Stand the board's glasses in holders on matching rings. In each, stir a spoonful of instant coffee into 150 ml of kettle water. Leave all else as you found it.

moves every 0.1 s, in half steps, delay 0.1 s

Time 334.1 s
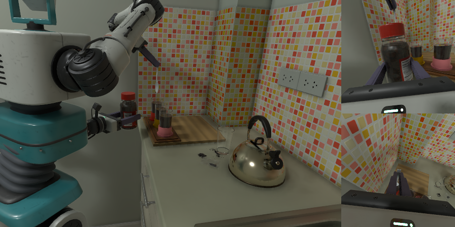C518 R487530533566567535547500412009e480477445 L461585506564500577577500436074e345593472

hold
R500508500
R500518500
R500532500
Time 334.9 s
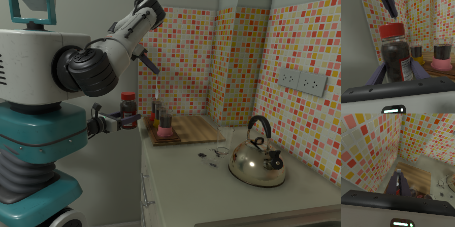C518 R487540533566567535547500412009e482480447 L461585506564500577577500436074e345593472

R500566500
R498558501
R498548501
R499534498
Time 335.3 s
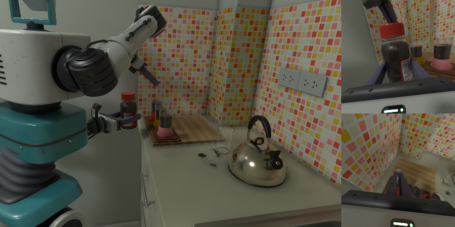C518 R487555533566567535547500412009e483486451 L461585506564500577577500436074e345593472

R501520497
hold
R500502500
hold
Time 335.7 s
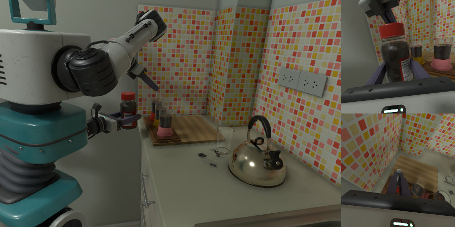C518 R487560533566567535547500412009e483489452 L461585506564500577577500436074e345593472

hold
R501496497
R505492496
R512490504
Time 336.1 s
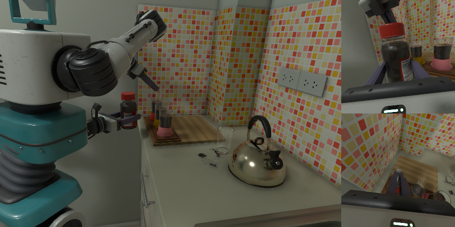C518 R487560533566567535547500412009e483489452 L461585506564500577577500436074e345593472

R516488513
R498488511
R477488500
R474490486
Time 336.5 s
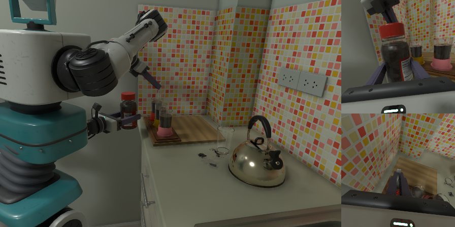C518 R489557535565567535547500412009e483489451 L461585506564500577577500436074e345593472

R482494479
R502502489
R522506501
R528512511
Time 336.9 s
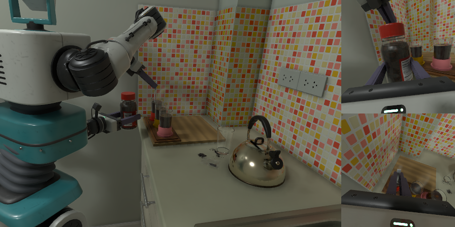C518 R485556532566567535547500412009e483487451 L461585506564500577577500436074e345593472

R520514518
R496512512
R477510500
R474504488
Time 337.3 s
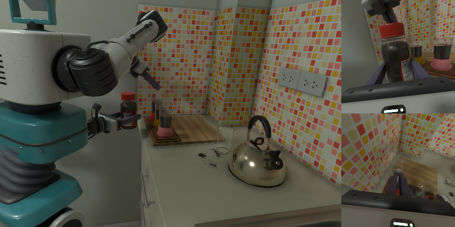C518 R489559535565567535547500412009e483489452 L461585506564500577577500436074e345593472

R482500481e494486496
R501496487
R520492497
R528488511
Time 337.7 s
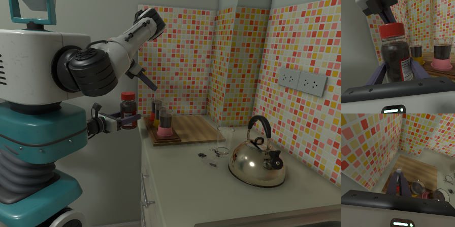C518 R485559532566567535547500412009e482488451 L461585506564500577577500436074e345593472

R520486520
R497488514
R475490501
R472494487
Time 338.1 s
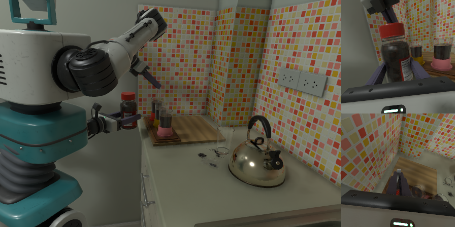C518 R489557535565567534547500412009e483488451 L461585506564500577577500436074e345593472

R482500479
R503508486
R523512500500500500500
R528514513
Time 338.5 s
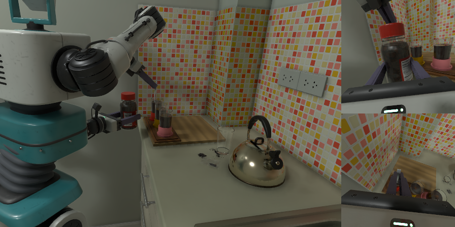C518 R485557532566567535547500412009e482486451 L461585506564500577577500436074e345593472

R520512518
R496510512
R475506501
R472500487
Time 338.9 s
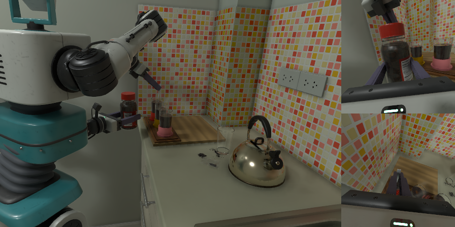C518 R489559535566567535547500412009e483489452 L461585506564500577577500436074e345593472

R482494479
R503490486
R521488499
R526488512
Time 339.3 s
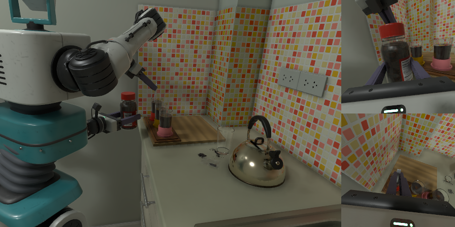C518 R485559532566567535547500412009e483488451 L461585506564500577577500436074e345593472

R520488520
R499492513
R477496500
R472500487
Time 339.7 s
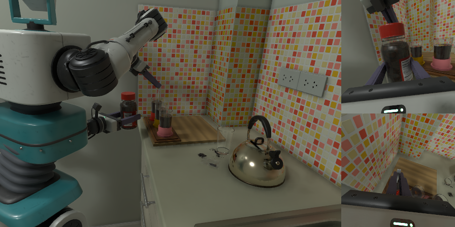C518 R489556535565567535547500412009e483488451 L461585506564500577577500436074e345593472

R482506481
R504510488
R523512498
R526514512
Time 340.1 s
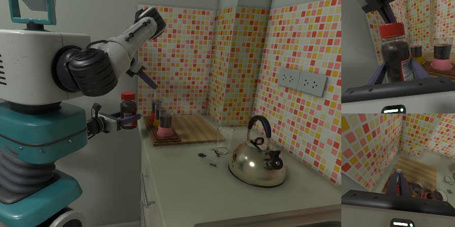C518 R486557532566567535547500412009e483487451 L461585506564500577577500436074e345593472

R518512519
R496506512
R477500502
R474494488
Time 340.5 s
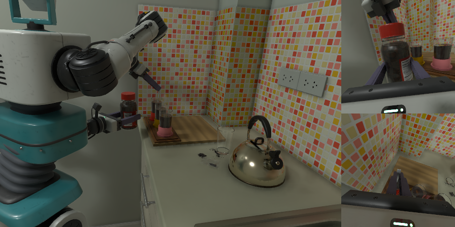C518 R489560535566567535547500412009e483490452 L461585506564500577577500436074e345593472

R482490479
R501488487
R521486499
R528488511
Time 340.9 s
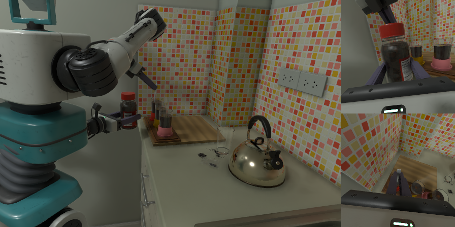C518 R485558532566567535547500412009e483488451 L461585506564500577577500436074e345593472

R520492518
R496496512e487498505
R477502500
R474506488
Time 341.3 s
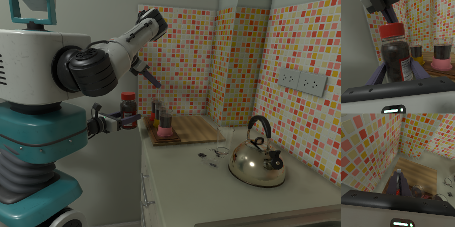C518 R489556535565567535547500412009e483488451 L461585506564500577577500436074e345593472

R482510481
R501512487
R518512497
R515512505
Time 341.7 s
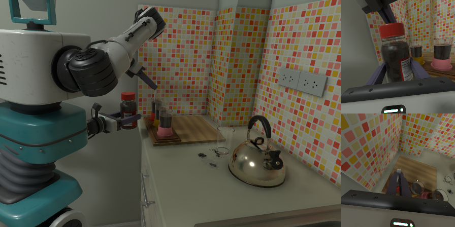C518 R485558532566567535547500412009e482487451 L461585506564500577577500436074e345593472

R503508509
hold
hold
hold
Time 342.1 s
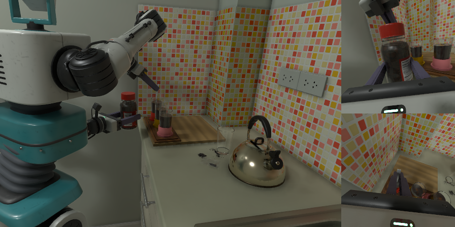C518 R487560533566567535547500412009e483489452 L461585506564500577577500436074e345593472

R501496497
R503494497
R510490505
R516488513
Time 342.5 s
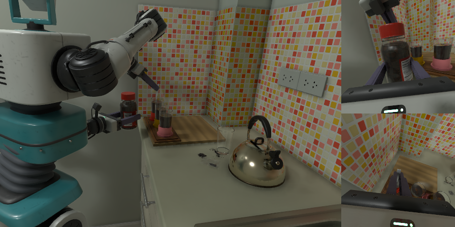C518 R488559533566567535547500412009e483488451 L461585506564500577577500436074e345593472

R500488511
R477488500
R472490487
R482494479
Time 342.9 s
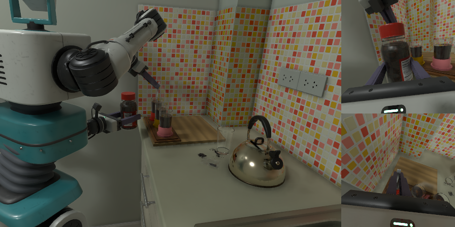C518 R487557535566567535547500412009e482488451 L461585506564500577577500436074e345593472

R504500488
R523506500
R526512512
R518514519
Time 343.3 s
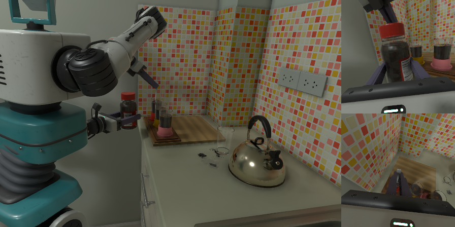C518 R487557532566567535547500412009e483487450 L461585506564500577577500436074e345593472

R496514512
R477512500
R474504488
R482500481
